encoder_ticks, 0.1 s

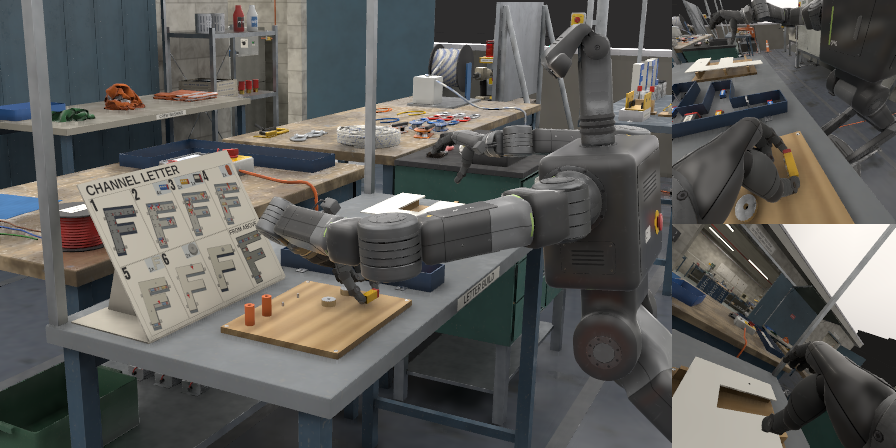R joints 68 88 -56 136 19 -70 80, 490 -394 159, 60 -22 -77, 72 -26 64, 86, tips 15 -4 124, 21 98 125, 4 97 125, -12 98 122, -28 98 106. L joints 89 57 -87 85 137 -95 -52, 389 259 29, -57 -2 -82, 3 100 -5, 25, tips 15 -18 124, 15 -71 125, 6 -43 67, -10 -40 59, -21 -40 54. Torso joints 211. Base. Camera -293 1635 566, 46 -85 -25, -88 -48 1
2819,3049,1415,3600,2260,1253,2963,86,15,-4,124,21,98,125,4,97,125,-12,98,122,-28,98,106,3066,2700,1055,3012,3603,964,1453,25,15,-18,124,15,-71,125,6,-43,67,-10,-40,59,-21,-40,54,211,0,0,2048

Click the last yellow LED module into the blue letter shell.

2821,3050,1417,3601,2263,1252,2962,87,15,-4,124,21,97,125,4,97,125,-12,98,122,-28,98,106,3124,2727,1070,3056,3611,964,1477,10,16,-26,123,15,-64,124,6,-44,65,-10,-41,57,-21,-41,52,210,0,0,2048
